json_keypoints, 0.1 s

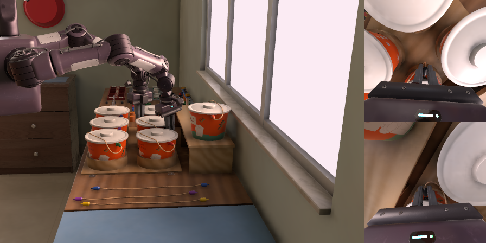R 653 -136 119, 14 7 -99, -97 -20 -16, 12. L 608 83 119, -1 1 -100, 98 21 0, 12. Base. Camera -157 -1630 644, 48 83 -28, 87 -50 2
{"right": {"points": [635.8, -144.6, 237.9, 668.3, -132.6, 121.9, 637.8, -139.1, 117.0]}, "left": {"points": [609.0, 82.0, 238.6, 623.8, 86.6, 118.5, 592.9, 80.0, 118.6]}, "base": [0.0, 0.0, 0.000]}

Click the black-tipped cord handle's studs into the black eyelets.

{"right": {"points": [634.2, -141.6, 239.0, 664.7, -130.0, 122.7, 638.1, -135.7, 118.4]}, "left": {"points": [610.0, 79.0, 238.9, 622.8, 83.2, 118.9, 595.8, 77.4, 119.0]}, "base": [0.0, -0.2, 0.000]}
